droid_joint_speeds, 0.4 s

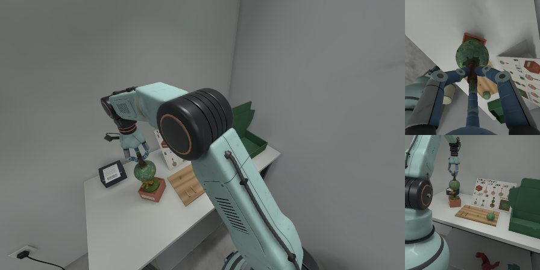R joints -16 27 74 -2 72 78, 539 153 296, 0 0 -100, 48 -88 0, 11, tips 0 -14 146, 12 6 146, -10 7 146. Torso joints 283. Base. Camera 43 160 747, 64 -45 -62, -57 -82 0

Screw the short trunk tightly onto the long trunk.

[0.00, 0.00, 0.00, 0.00, 0.00, 0.36, 0.91, 0.000, 0.000, 0.000, 0.000, 0.000, 0.000, 0.002, -0.001, -0.003, 0.000, 0.000, 0.000, 0.000]
